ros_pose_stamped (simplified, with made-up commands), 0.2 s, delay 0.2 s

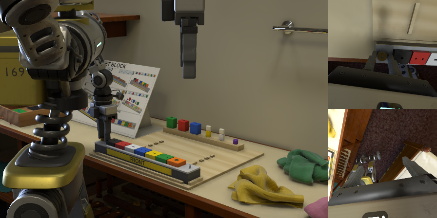R 313 -345 1229, 0 0 -100, 0 -100 0, 110. L 59 463 847, 0 0 -100, 61 -79 0, 32. Base. Camera 273 -1180 1361, 0 97 -24, 100 0 0
right_pose: {position: {x: 0.3128, y: -0.3453, z: 1.2290}, orientation: {x: 1.000, y: -0.001, z: 0.000, w: 0.000}}
right_gripper: {position: 0.1100}
left_pose: {position: {x: 0.0586, y: 0.4633, z: 0.8469}, orientation: {x: 0.947, y: 0.322, z: 0.002, w: 0.002}}
left_gripper: {position: 0.0324}
base: {forward: 0.0000, left: 0.0000, turn_left: 0.000}

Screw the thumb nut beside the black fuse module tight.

right_pose: {position: {x: 0.3126, y: -0.3453, z: 1.2286}, orientation: {x: 1.000, y: -0.001, z: 0.000, w: 0.000}}
left_pose: {position: {x: 0.0580, y: 0.4638, z: 0.8467}, orientation: {x: 0.690, y: 0.724, z: 0.002, w: 0.000}}
base: {forward: -0.0001, left: 0.0000, turn_left: 0.000}
